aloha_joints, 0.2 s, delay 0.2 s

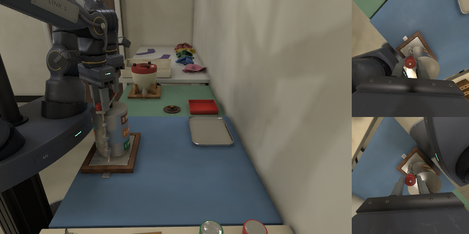R joints -18 37 42 109 -38 66 -168, 301 48 229, 0 0 -100, -93 37 0, 34. L joints 1 -7 19 136 -20 59 98, 251 185 232, 0 0 -100, 93 -38 0, 35. Torso joints 491. Base. Camera 704 -469 502, -27 85 -45, 95 31 1
[0.014, -0.121, 0.335, 2.373, -0.347, 1.027, 1.704, 0.32, -0.316, 0.644, 0.728, 1.909, -0.663, 1.154, -2.929, 0.31, 0.491, 0.000, 0.000, 0.000]

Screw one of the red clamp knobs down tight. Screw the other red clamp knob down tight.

[0.014, -0.118, 0.335, 2.373, -0.347, 1.025, 1.706, 0.19, -0.316, 0.644, 0.728, 1.910, -0.662, 1.154, -2.929, 0.19, 0.491, 0.000, 0.000, 0.000]
